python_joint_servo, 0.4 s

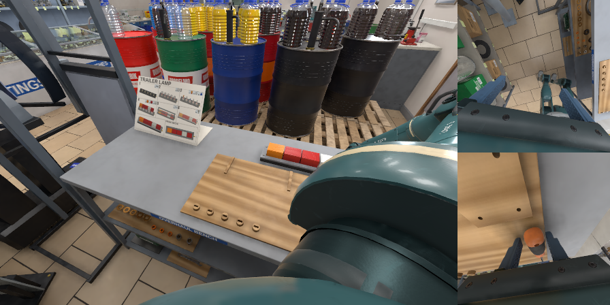R joints 35 99 -96 78 -47 64 12, 106 -578 25, -26 43 -87, -86 -51 0, 48. L joints 144 61 -115 92 117 -112 31, 401 360 463, 0 -1 -100, 0 -100 1, 110. Torso joints 405. Base. Head -40 40. Camera 94 -55 582, 58 -49 -65, -64 -77 0
right.servo_j([0.615, 1.735, -1.684, 1.359, -0.813, 1.116, 0.218])
right.gripper.move(0.048)
left.servo_j([2.507, 1.059, -2.002, 1.611, 2.041, -1.947, 0.546])
left.gripper.move(0.110)
torso.move(0.405)
base.move(0.000, 0.000, 0.000)
head.move(-0.700, 0.702)

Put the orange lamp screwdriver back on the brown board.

right.servo_j([0.618, 1.748, -1.670, 1.358, -0.820, 1.134, 0.221])
head.move(-0.699, 0.702)
